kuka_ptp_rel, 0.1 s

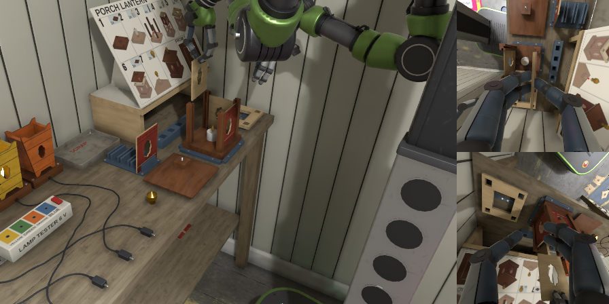R joints 7 -21 122 -18 -60 -125, 426 -262 216, 27 21 -94, -62 79 0, 33, tips 0 -25 145, 12 25 147, -12 24 146. L joints -42 28 78 -31 -86 -136, 538 -115 283, -10 11 -99, 99 14 -8, 0, tips 0 8 145, 12 -8 146, -12 -6 146. Torso joints 843. Base. Camera -115 742 668, 44 -71 -55, -83 -56 6

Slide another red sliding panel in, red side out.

L: PTP_REL {A1 0.03, A2 -0.14, A3 -0.08, A4 0.08, A5 0.32, A6 -0.12}
